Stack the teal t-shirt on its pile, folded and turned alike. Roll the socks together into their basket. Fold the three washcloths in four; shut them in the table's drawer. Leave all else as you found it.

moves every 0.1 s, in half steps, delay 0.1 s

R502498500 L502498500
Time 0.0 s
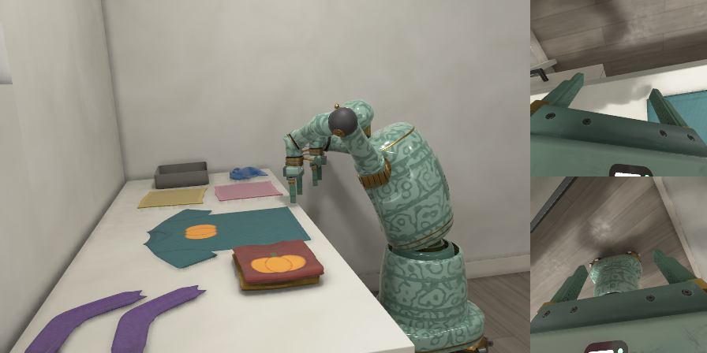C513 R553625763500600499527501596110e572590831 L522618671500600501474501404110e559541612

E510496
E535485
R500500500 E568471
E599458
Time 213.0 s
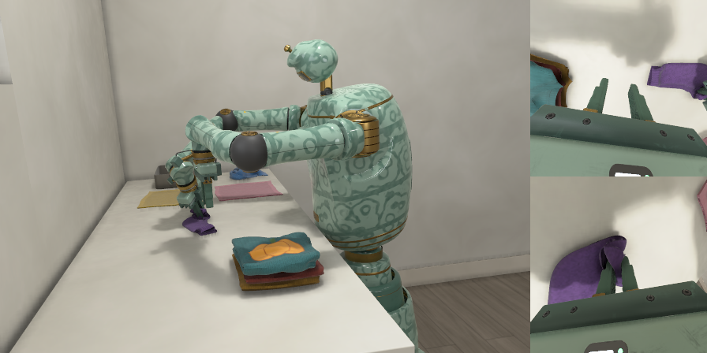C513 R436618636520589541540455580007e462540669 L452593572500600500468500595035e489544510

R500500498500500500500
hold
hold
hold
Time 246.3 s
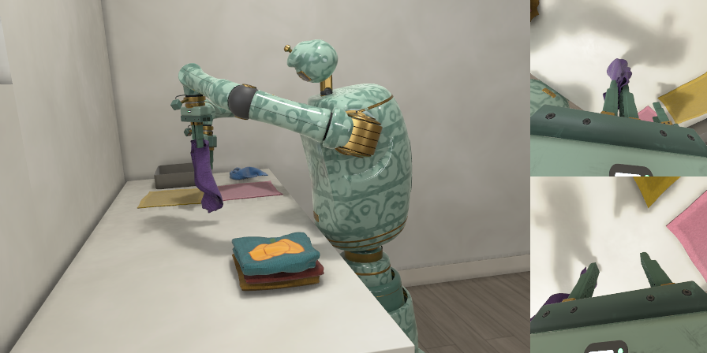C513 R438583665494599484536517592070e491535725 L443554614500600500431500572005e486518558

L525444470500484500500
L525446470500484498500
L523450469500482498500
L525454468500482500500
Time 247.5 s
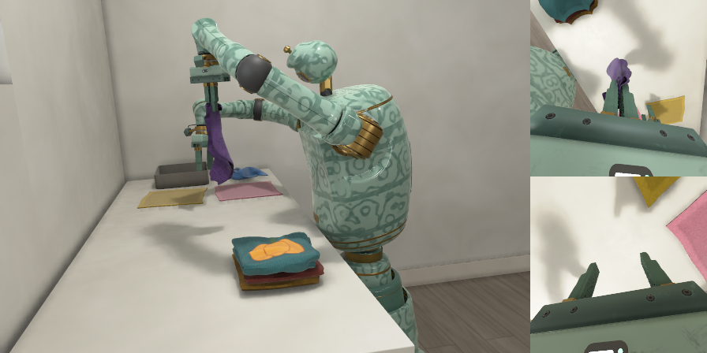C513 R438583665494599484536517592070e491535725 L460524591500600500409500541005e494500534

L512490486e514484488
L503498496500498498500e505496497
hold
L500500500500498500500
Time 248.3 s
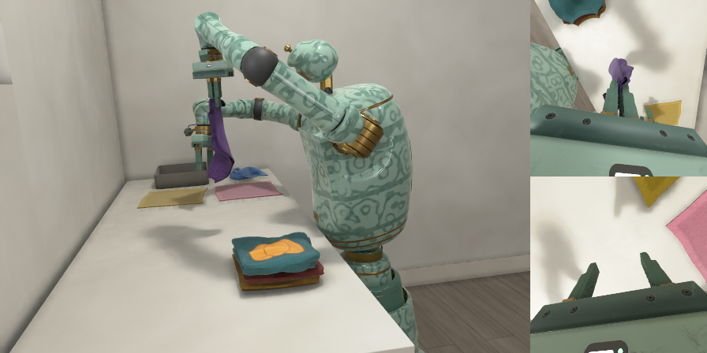C513 R438583665494599484536517592070e491535725 L462522587500600500407501536005e497496531

hold
hold
hold
hold
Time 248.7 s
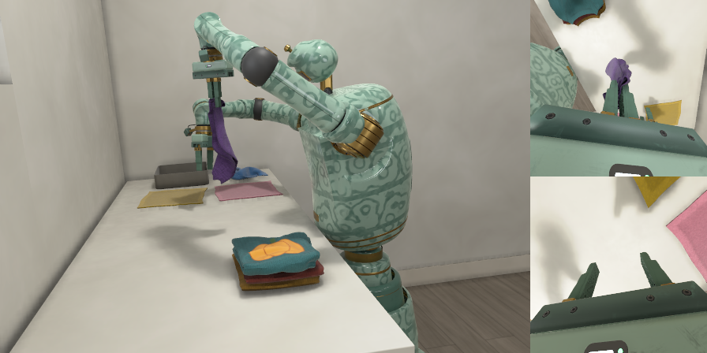C513 R438583665494599484536517592070e491535725 L462522587500600500407501536005e497496531

hold
hold
hold
hold
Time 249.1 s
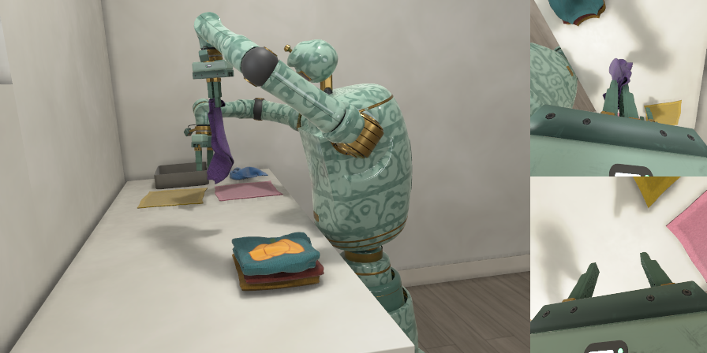C513 R438583665494599484536517592070e491535725 L462522587500600500407501536005e497496531

hold
hold
hold
hold
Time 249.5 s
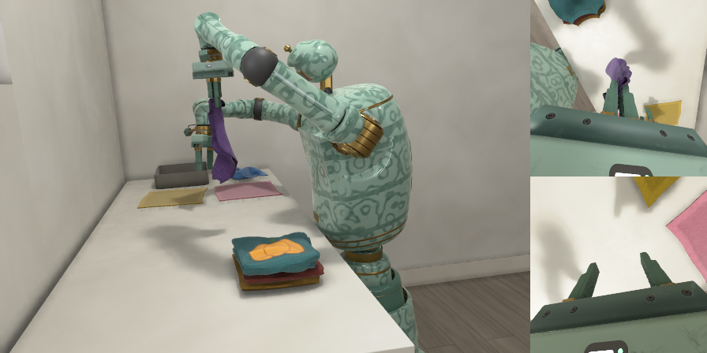C513 R438583665494599484536517592070e491535725 L462522587500600500407501537005e497496531

hold
hold
hold
hold
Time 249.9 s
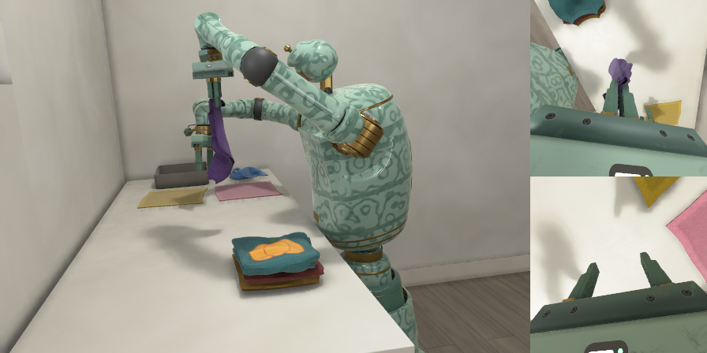C513 R438583665494599484536517592070e491535725 L462522587500600500407501537005e497496531

hold
hold
hold
hold
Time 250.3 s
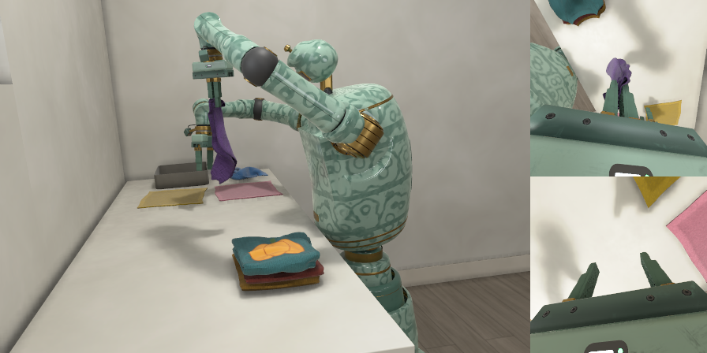C513 R438583665494599484536517592070e491535725 L462522587500600500407501537005e497496531

hold
hold
hold
hold
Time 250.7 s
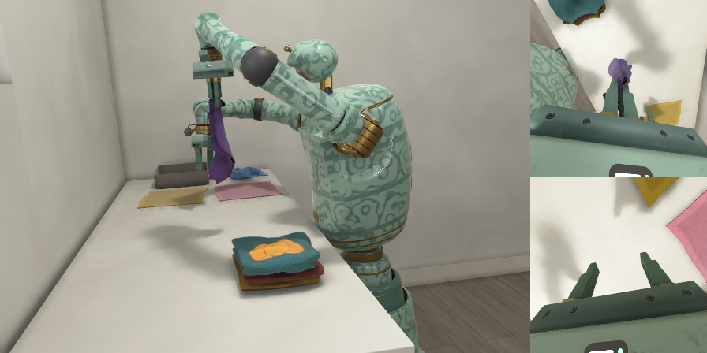C513 R438583665494599484536517592070e491535725 L462522587500600500407501537005e497496531

hold
hold
hold
hold
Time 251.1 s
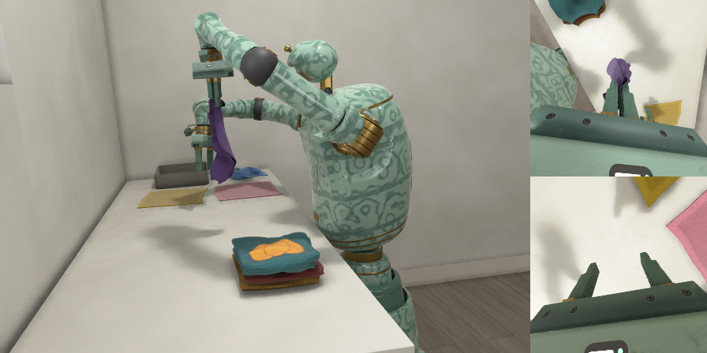C513 R438583665494599484536517592070e491535725 L462522587500600500407501537005e497496531

hold
hold
hold
hold
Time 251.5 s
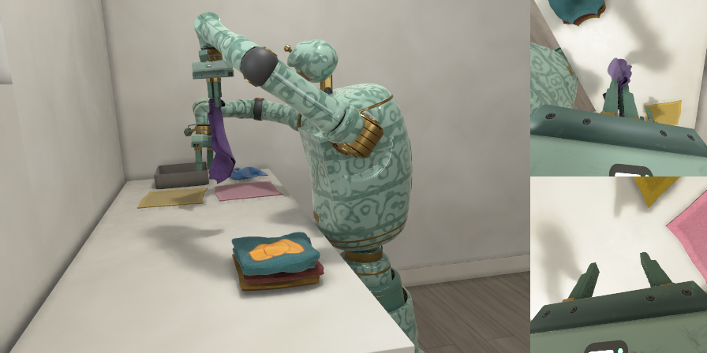C513 R438583665494599484536517592070e491535725 L462522587500600500407501537005e497496531

hold
hold
hold
hold
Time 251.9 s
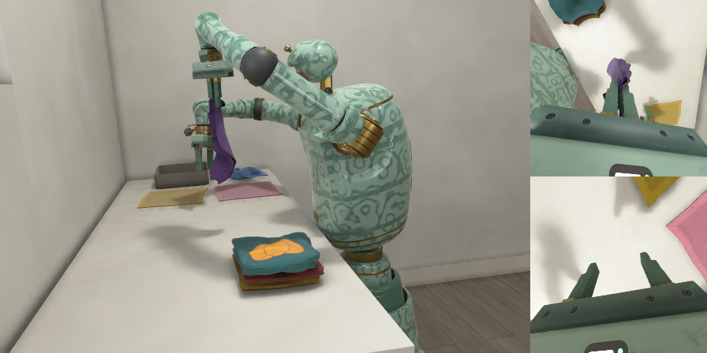C513 R438583665494599484536517592070e491535725 L462522587500600500407501537005e497496531

hold
hold
hold
R504498490497494504500 L501498496
R505496479496486510503 L499498492
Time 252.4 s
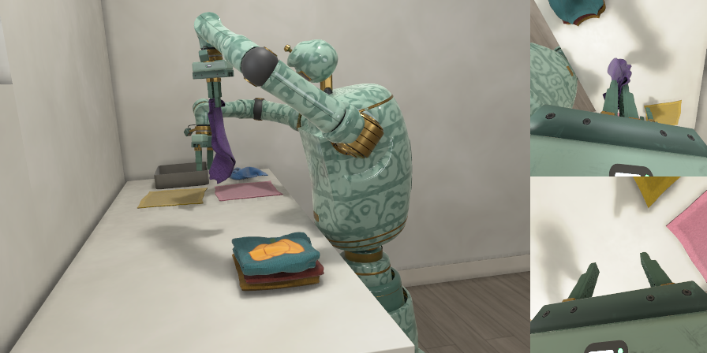C513 R438583665494599484536517592070e491535725 L462522587500600500407501537005e497496531

R507494469493478515500 L498498486
R508494461491474517500 L495498481
R511494459491472517500 L495498481
R513494459491472517500 L495498481
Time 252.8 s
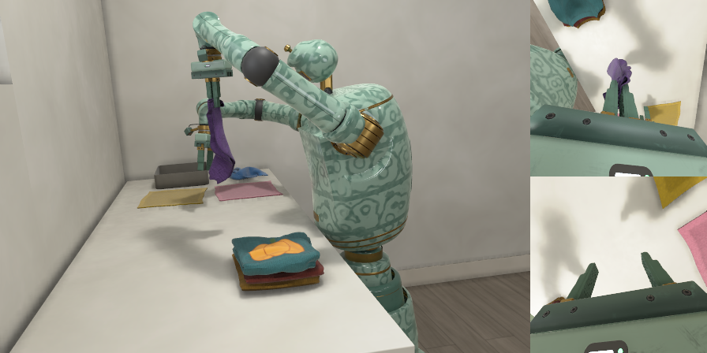C513 R439582659487597479521523595073e492536726 L461522584500600500407501537005e498496529

R513494458491470519500 L495498481
R513494458491470519504 L495496483
R515492458491470519500 L495498483
R517492458491472517500 L495498481
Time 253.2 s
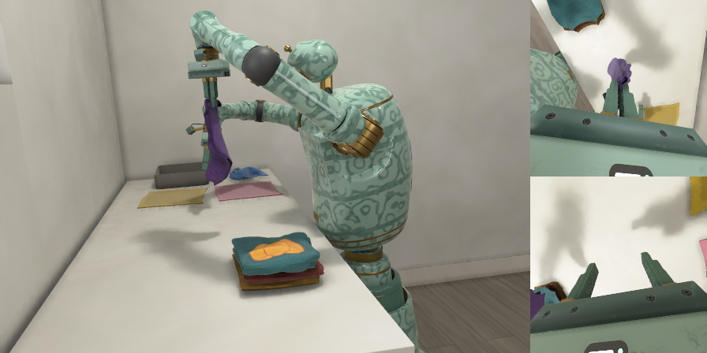C513 R441581650480593470496530595076e492537726 L460522580500600500407501537005e499496527

R517492458491472519500 L495498481
R515492456491472519500 L495498483
R517492458491470519500 L495498483
R519492457491470517504 L495498483
